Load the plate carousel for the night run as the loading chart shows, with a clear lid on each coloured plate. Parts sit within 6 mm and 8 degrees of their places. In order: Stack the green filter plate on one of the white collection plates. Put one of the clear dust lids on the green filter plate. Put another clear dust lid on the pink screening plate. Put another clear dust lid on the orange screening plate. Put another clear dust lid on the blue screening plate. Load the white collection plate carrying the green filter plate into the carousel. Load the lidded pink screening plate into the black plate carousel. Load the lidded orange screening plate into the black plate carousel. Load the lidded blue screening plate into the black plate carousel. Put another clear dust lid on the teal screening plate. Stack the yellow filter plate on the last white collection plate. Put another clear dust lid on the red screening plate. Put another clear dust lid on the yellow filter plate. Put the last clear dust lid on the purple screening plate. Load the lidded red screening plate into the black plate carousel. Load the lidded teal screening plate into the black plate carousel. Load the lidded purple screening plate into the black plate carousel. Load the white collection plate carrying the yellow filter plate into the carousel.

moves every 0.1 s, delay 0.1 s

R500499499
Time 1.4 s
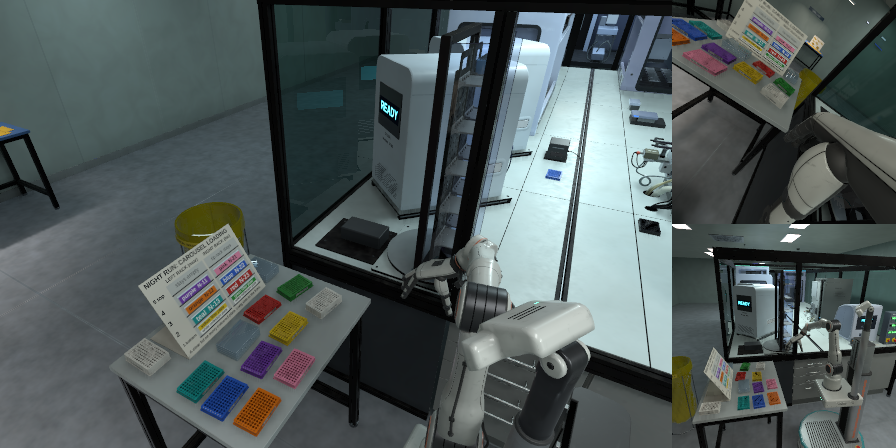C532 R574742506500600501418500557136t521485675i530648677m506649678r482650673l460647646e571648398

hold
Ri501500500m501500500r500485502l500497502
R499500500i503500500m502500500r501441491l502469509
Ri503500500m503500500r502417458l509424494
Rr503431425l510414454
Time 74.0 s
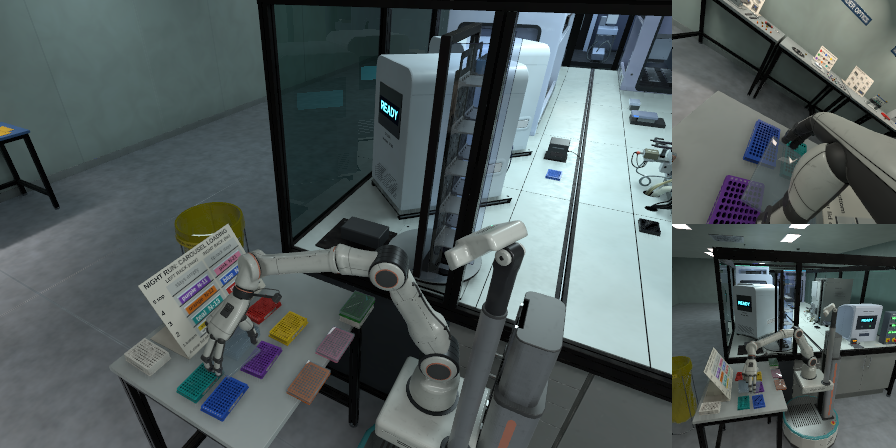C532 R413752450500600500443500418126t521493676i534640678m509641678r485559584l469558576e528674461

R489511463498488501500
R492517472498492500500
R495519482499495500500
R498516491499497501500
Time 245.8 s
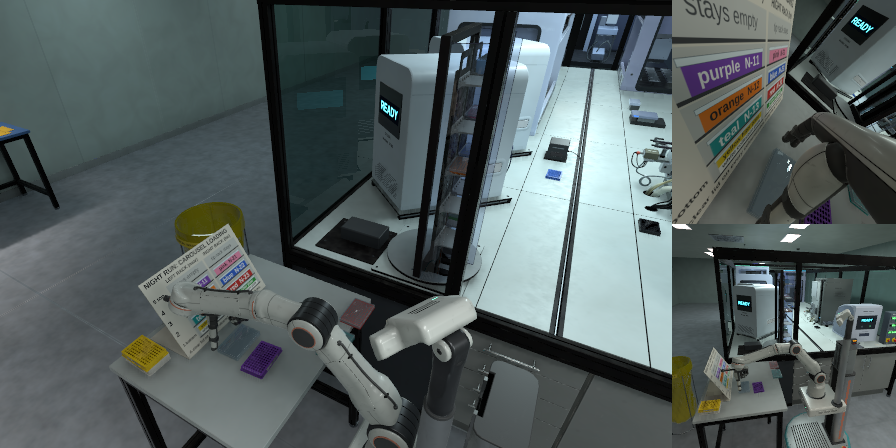C532 R403760492505600499547499588136t522486676i534645678m509647678r486557594l470556584e482679419

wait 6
R502499500
hold
R502499501
hold
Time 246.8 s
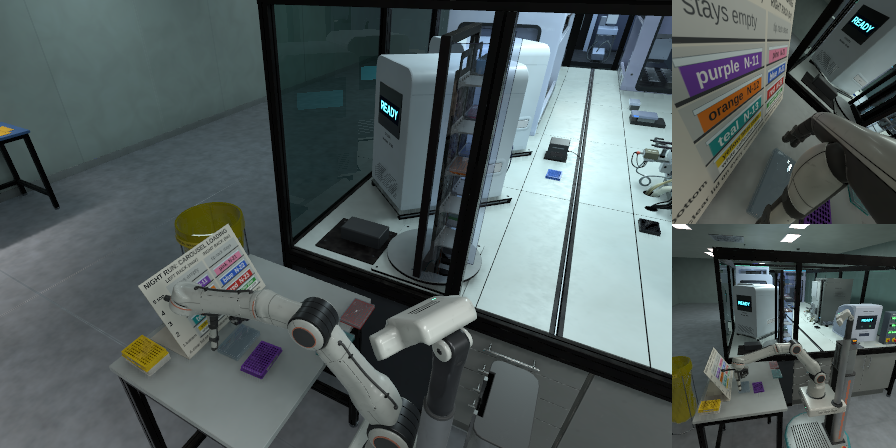C532 R403759492505600499547499588136t522486676i534645678m509647678r486557594l470556584e482679419

hold
R502505498
R502512497
R501514497
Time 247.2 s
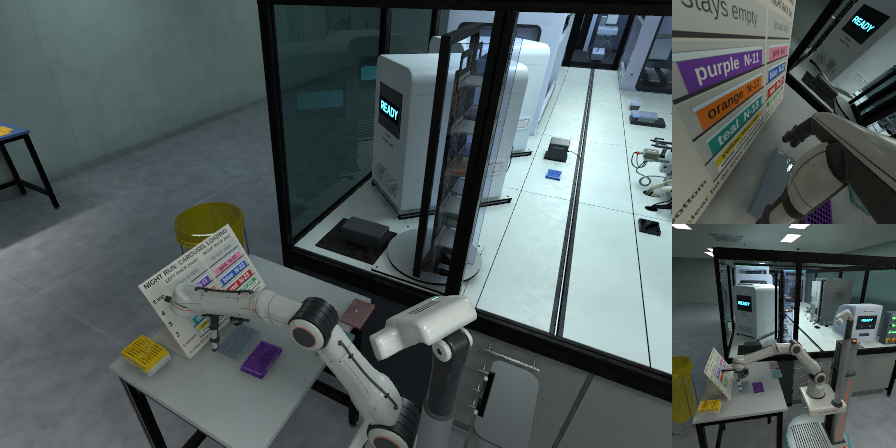C532 R403762491505600499547499589136t522486676i534645678m509647678r486557594l470556584e482679419

R502513498
R501509500
R501505500
hold
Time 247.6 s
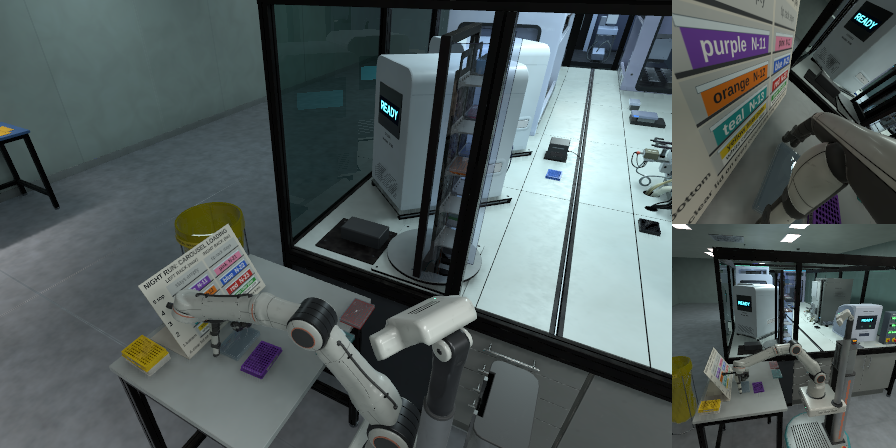C532 R403767491505600499547499588136t522486676i534645678m509647678r486557594l470556584e481680419

hold
hold
Rt500507501i500497500m500495500
Ri500491500m500489500
Rt500506500
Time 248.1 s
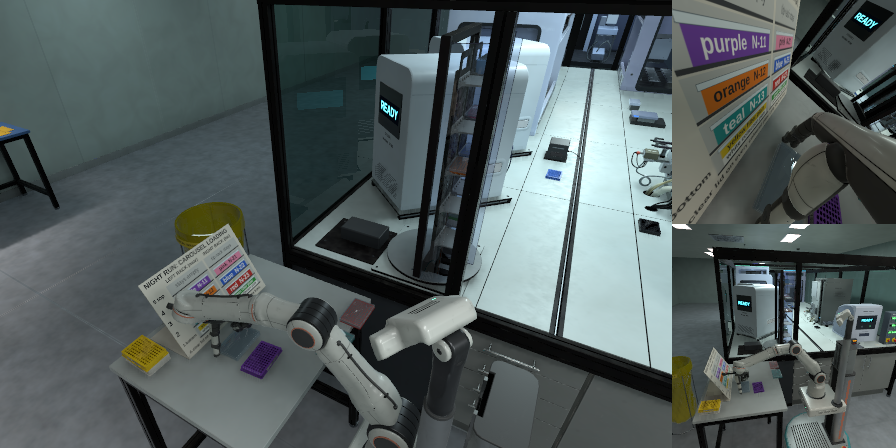C532 R403767491505600499547499588129t522491677i534640680m509642678r486557594l470556584e481680419

Rt500499500i500506498m500495500
Rt500505501i500506499m500501500
Rt500508502i500502500m500499500r500500496l500501497
Rm500499500
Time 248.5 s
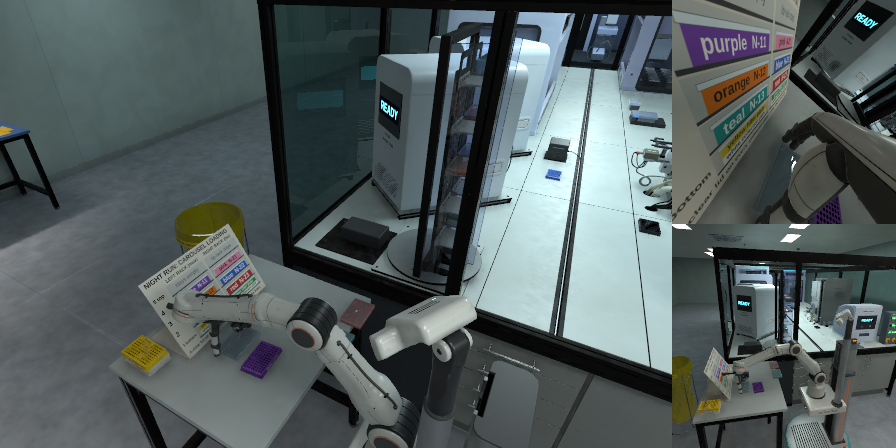C532 R403767491505600499547499588129t522492677i534643678m509641678r486557593l470556584e481680419

Rm500496500r500500496l501500496
Rt499504501r500500496l500501497
Rr500500496l500501497
Rr499501496l500501497
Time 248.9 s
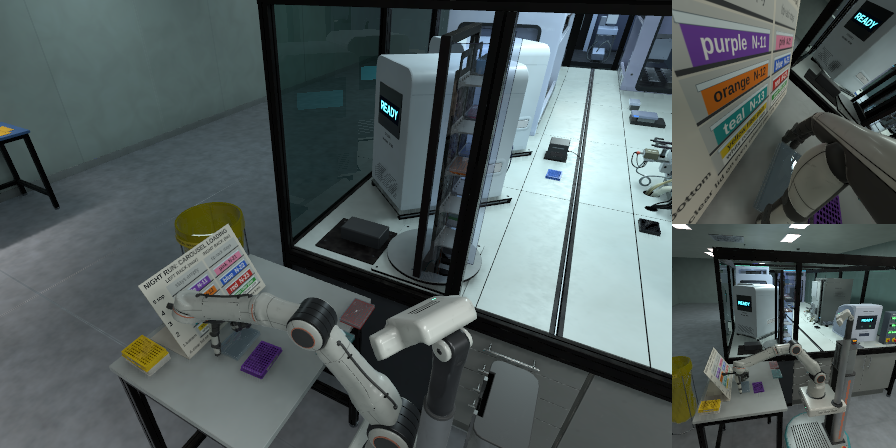C532 R403767491505600499547499588127t521493677i534642678m509641678r486557587l470557579e481680419

R501493500
R500482499
R495470492500496500500r500502498l500500499
R486464480500490500500
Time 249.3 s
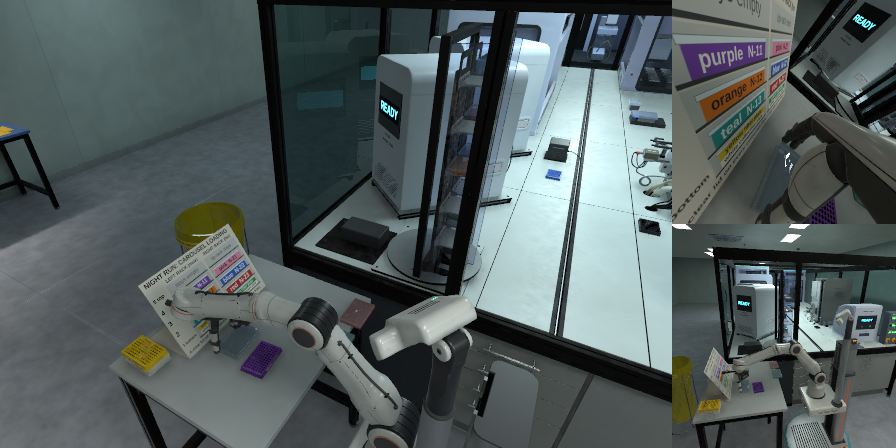C532 R402760490505600499544499590127t521493677i534642678m509641678r486558585l469558577e483678418

R476469467500485500500
R468481457500480500500
R464491452500477500500
R462494451500476500500
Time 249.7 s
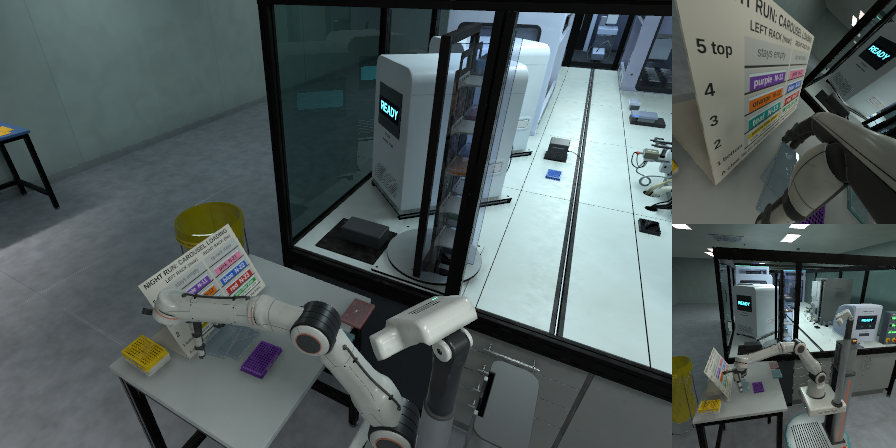C532 R389750472506600501517498599127t521493677i534642678m509641678r486560584l469557576e484676410

R459494452499475501500
R456494456499475501500
R454494463499475501500
R453494472499474501500
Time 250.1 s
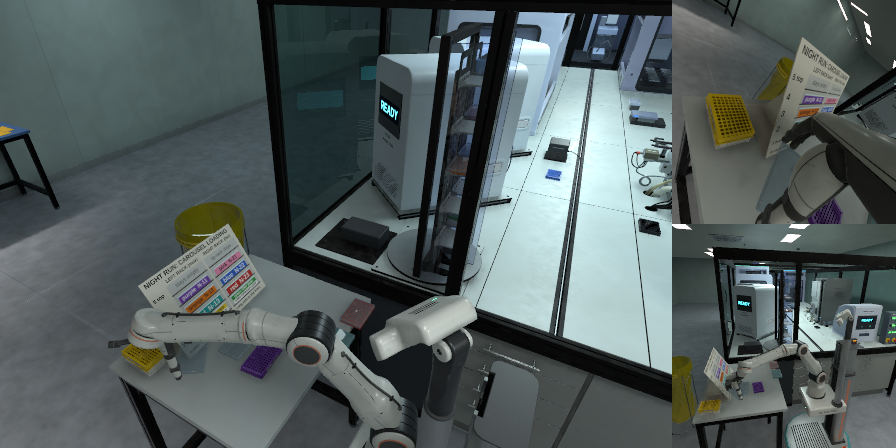C532 R370748453507600503479498598127t521493677i534642678m509641678r486560584l469557576e480677404

R453494484498473502500
R454494498498474502500
R457494512499474502500
R461494523499475503500
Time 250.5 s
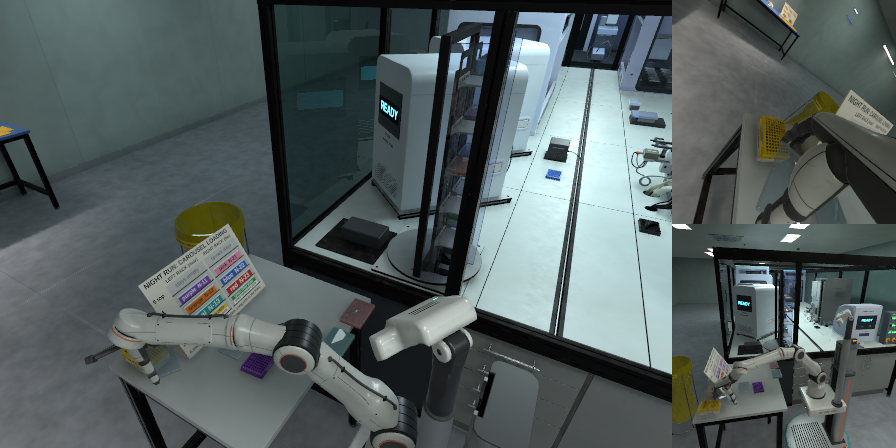C532 R350746450507600505442500582127t521493677i534642678m509641678r486560584l469557576e471685406

R466494529499478503500
R472496531499481503500
R478499529499485503500
R483499526499488503500
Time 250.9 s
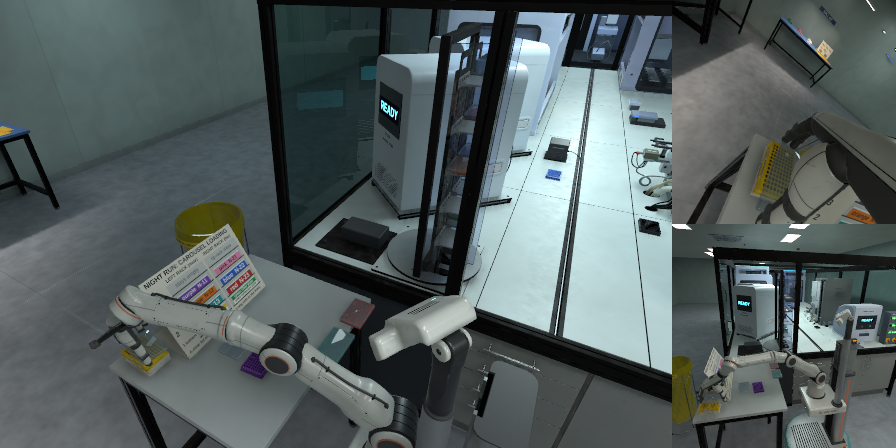C532 R336744462504600505419500559127t521493677i534642678m509641678r486560583l469557576e462698415

R487499520499491503500
R493499514500495502500
R497499509500497502500
hold
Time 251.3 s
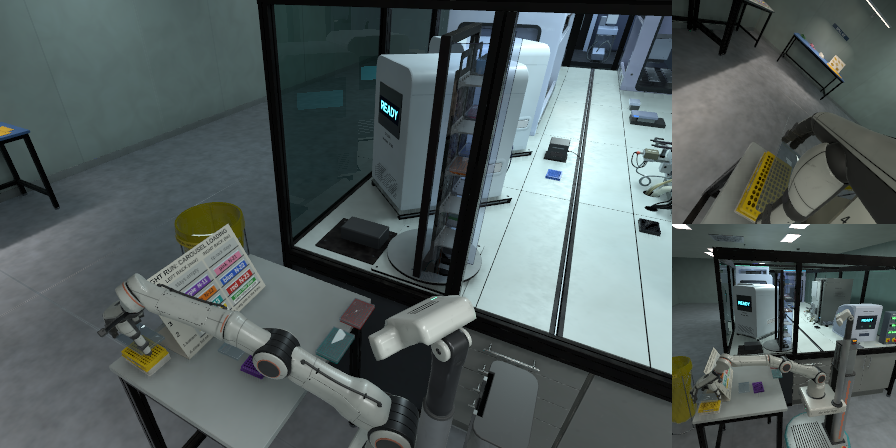C532 R332745467502600505415499552127t521493677i534642678m509641678r486560583l469557576e457707420

hold
R501498500
hold
hold
hold
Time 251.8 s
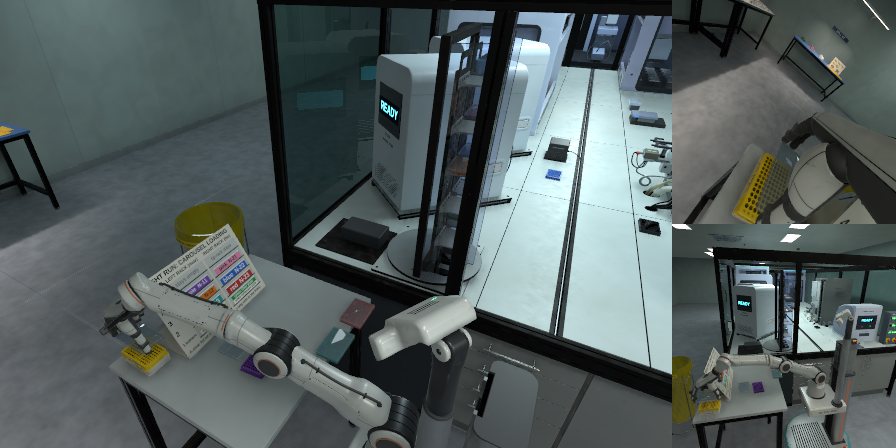C532 R332744467501600505415498552127t521493677i534642678m509641678r486560583l469557576e458707421

hold
R502505499499500501500
R504512497499500502500
R505516497499500504500
R505515496499499505500
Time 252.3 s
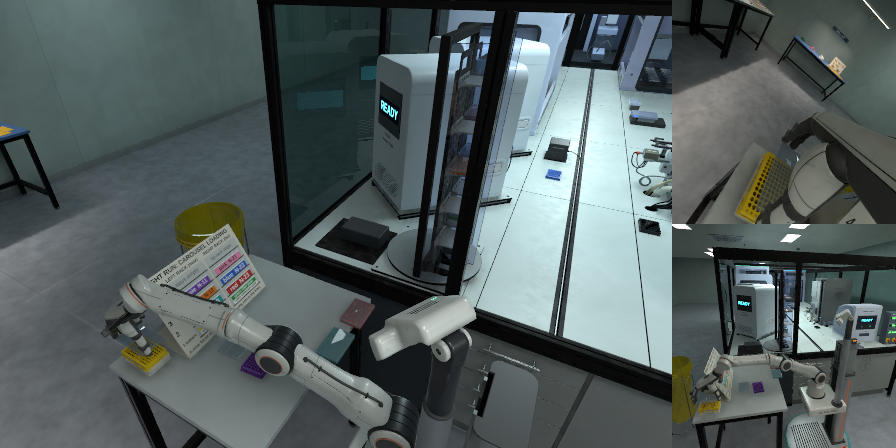C532 R333749466499600504415497552127t521493677i534642678m509641678r486560583l469557576e462699419

R505514497498499504500
R505513497498500503500
R504510499
R502506500
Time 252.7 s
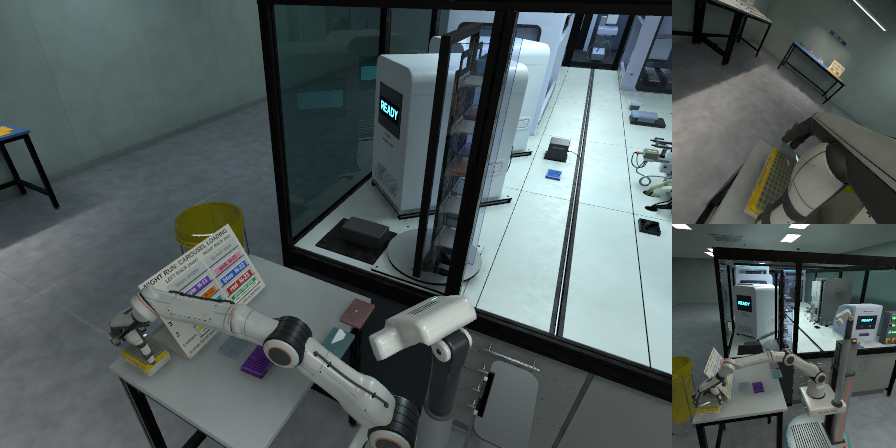C532 R334755465494600502415494552127t521493677i534642678m509641678r486560583l469557576e467693418

R500502500
R499500500
R497499499
R496499499
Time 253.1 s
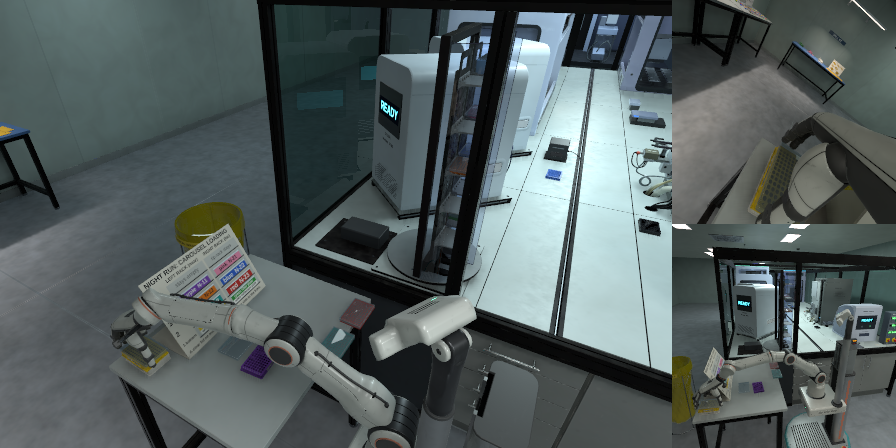C532 R333756465494600502415494552127t521493677i534642678m509641678r486560583l469557576e466694419

R497500499
R499501499501500499500
R500502499502500497500
R500503499502500496500
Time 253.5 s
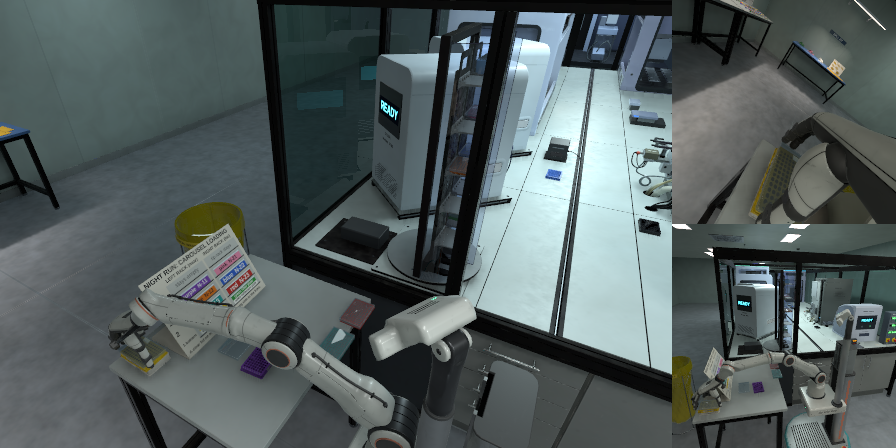C532 R332757465497600503415496552127t521493677i534642678m509641678r486560583l469557576e464697418

R500504500502500496500
R501503500502500497500
hold
hold
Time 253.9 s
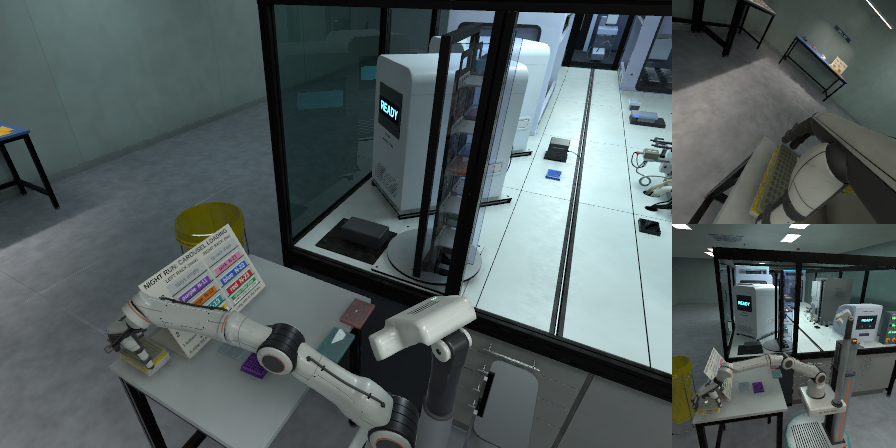C532 R332759464501600506414498552127t521493677i534642678m509641678r486560583l469557576e461700418

hold
hold
R501499501
R502499502
R503499502
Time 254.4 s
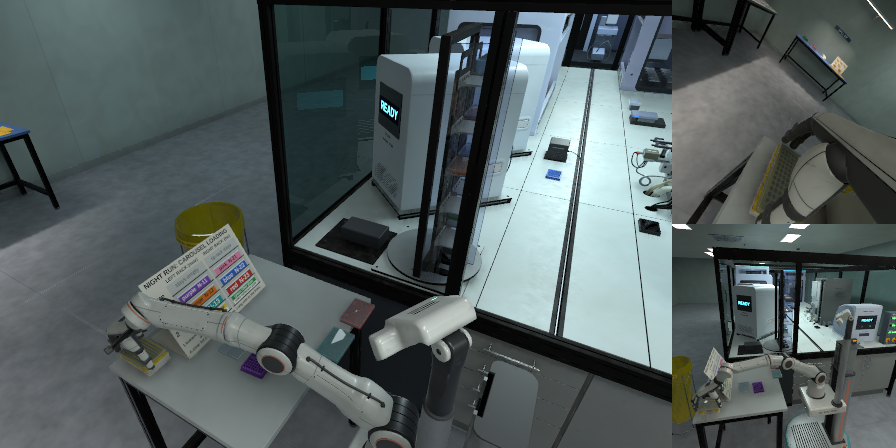C532 R331759465501600506414498552127t521493677i534642678m509641678r486560583l469557576e461701418

R503499502
R503499502
R502499502
R502498502
